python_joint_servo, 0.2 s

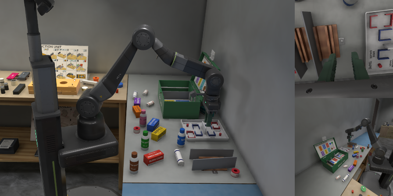R joints 29 43 64 0 73 -6, 542 -339 957, 0 0 -100, 39 92 0, 28. Torso joints 408. Base. Camera -279 -1318 1642, 41 81 -42, 90 -43 4
arm.servo_j([0.502, 0.749, 1.125, 0.001, 1.270, -0.098])
arm.gripper.move(0.028)
torso.move(0.408)
base.move(0.000, 0.000, 0.000)

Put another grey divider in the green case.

arm.servo_j([0.589, 0.790, 1.047, -0.003, 1.306, -0.184])
